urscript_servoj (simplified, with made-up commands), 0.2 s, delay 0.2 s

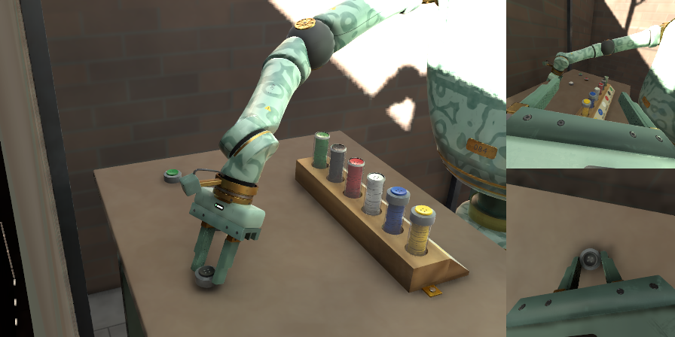R joints 75 11 -90 43 -130 57 15, 682 -130 26, 43 8 -90, 18 -98 0, 37. L joints 4 53 0 117 -67 73 -98, 381 202 269, 14 -99 -7, -99 -13 -10, 110. Torso joints 359. Base. Camera 1056 435 562, -56 -69 -46, -78 62 2
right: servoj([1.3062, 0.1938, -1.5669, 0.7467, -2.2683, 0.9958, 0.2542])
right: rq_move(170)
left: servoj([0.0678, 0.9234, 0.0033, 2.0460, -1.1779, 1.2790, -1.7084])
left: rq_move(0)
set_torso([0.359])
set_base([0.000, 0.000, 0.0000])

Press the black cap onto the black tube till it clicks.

right: servoj([1.4123, 0.4371, -1.6679, 1.3233, -2.5219, 1.2674, 0.7360])
right: rq_move(195)
set_base([0.000, 0.000, 0.0001])
